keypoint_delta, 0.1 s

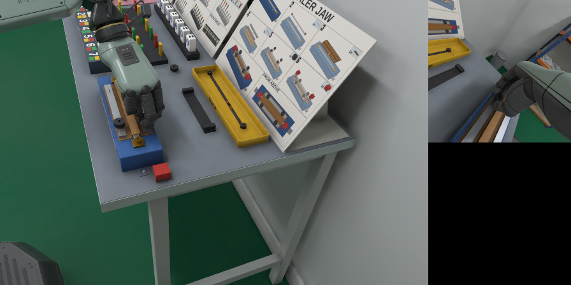R -119 486 606, 1 100 1, 59 0 -81, 15, tips 14 39 147, 31 71 149, 8 77 150, -13 51 67. Base. Camera 1361, 5 68 73, 100 -7 0

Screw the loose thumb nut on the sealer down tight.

R499500498494500504499500497t500500500i500501500m500501500r500500500 B500500500
